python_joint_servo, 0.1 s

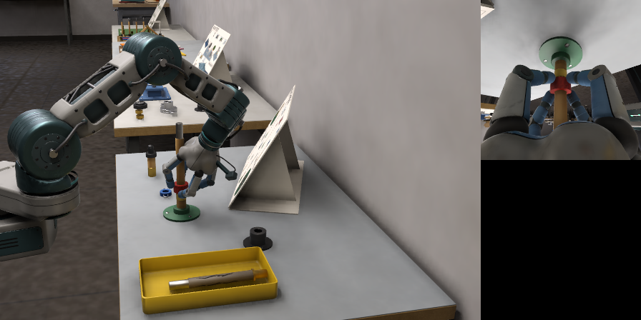R joints 52 -61 50 84 -50 51 -124, 503 106 83, -31 44 -84, -92 7 38, 36, tips 0 -27 155, 27 0 155, 0 28 156, -29 0 156. Torso joints 546. Base. Camera 106 -1155 642, 38 86 -35, 91 -40 1
arm.servo_j([0.910, -1.062, 0.873, 1.467, -0.866, 0.885, -2.162])
arm.gripper.move(0.036)
arm.move_thumb(0.000, -0.027, 0.155)
arm.move_index(0.027, 0.000, 0.155)
arm.move_middle(0.000, 0.028, 0.156)
arm.move_ring(-0.029, 0.000, 0.156)
torso.move(0.546)
base.move(0.000, 0.000, 0.000)

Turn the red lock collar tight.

arm.servo_j([1.027, -1.176, 0.785, 1.628, -0.765, 0.688, -2.039])
arm.gripper.move(0.021)
arm.move_thumb(0.000, -0.009, 0.146)
arm.move_index(-0.001, 0.000, 0.140)
arm.move_middle(0.000, -0.002, 0.139)
arm.move_ring(0.003, 0.000, 0.138)
